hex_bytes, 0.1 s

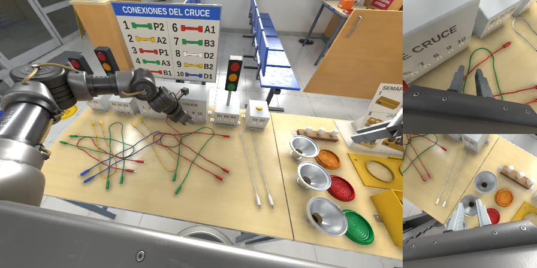R 432 319 251, -25 91 34, 81 0 59, 26. L -51 518 497, 45 84 31, 57 0 -82, 25. Base. Camera 616, 0 78 62, 100 0 0

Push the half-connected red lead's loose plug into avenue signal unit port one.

800800800800800800C3A8D98BA8B16F88079B0C69800800800
